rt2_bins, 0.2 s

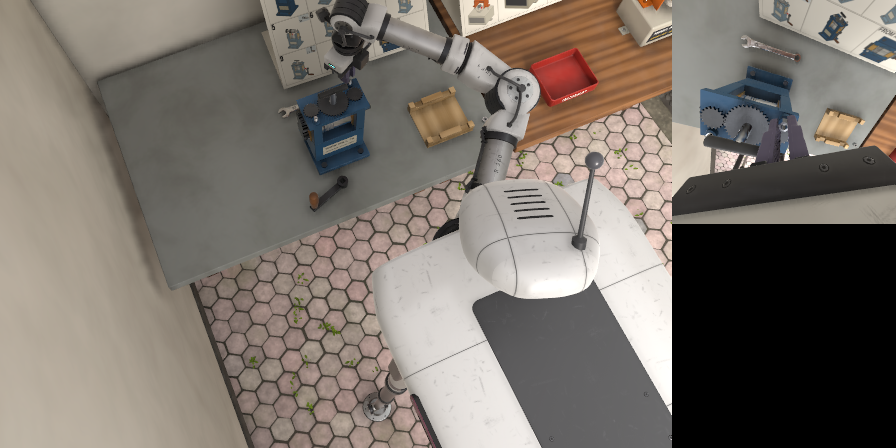R 760 7 243, 1 0 -100, 49 -87 0, 12. Base. Camera -6 351 1587, 31 -12 -94, -39 -92 -1

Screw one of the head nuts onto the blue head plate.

0 125 126 127 128 128 128 255 128 128 128
